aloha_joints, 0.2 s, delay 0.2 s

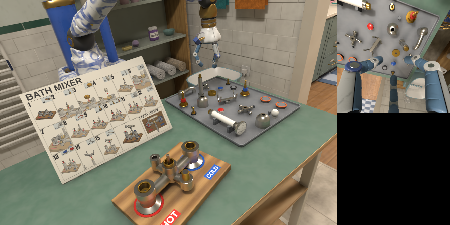R joints -17 53 55 83 -45 68 -87, 407 409 173, 1 0 -100, -97 24 -1, 56, tips 0 -36 146, 31 18 146, -31 18 146. Torso joints 595. Base. Camera 1070 -211 498, -74 43 -52, 56 82 -13
[-0.296, 0.921, 0.965, 1.448, -0.791, 1.187, -1.520, 0.39, 0.000, -0.036, 0.146, 0.031, 0.018, 0.146, -0.031, 0.018, 0.146, 0.595, 0.000, 0.000, 0.000]

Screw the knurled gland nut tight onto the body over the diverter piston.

[-0.386, 1.042, 0.891, 1.447, -0.872, 1.069, -1.509, 0.39, 0.000, -0.036, 0.146, 0.031, 0.018, 0.146, -0.031, 0.018, 0.146, 0.595, 0.000, 0.000, 0.000]
